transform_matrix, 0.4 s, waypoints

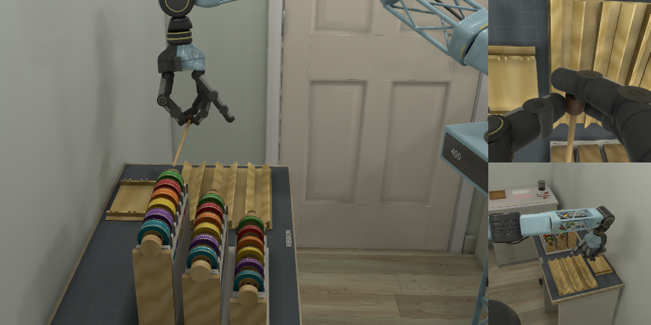R 683 -422 182, -3 18 -98, -96 26 8, 14, tips 0 -15 174, 30 -9 171, 0 22 178, -30 106 171. Base. Camera 854 929 727, -20 -87 -44, -97 23 0
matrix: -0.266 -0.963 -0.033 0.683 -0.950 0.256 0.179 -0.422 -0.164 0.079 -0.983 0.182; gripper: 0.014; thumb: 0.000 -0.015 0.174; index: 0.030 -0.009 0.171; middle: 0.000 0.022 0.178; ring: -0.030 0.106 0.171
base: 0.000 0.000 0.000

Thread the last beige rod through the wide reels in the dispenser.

matrix: -0.266 -0.963 -0.038 0.683 -0.949 0.254 0.186 -0.410 -0.170 0.086 -0.982 0.188; gripper: 0.000; thumb: 0.000 0.000 0.168; middle: 0.000 -0.001 0.170; ring: -0.030 0.106 0.172
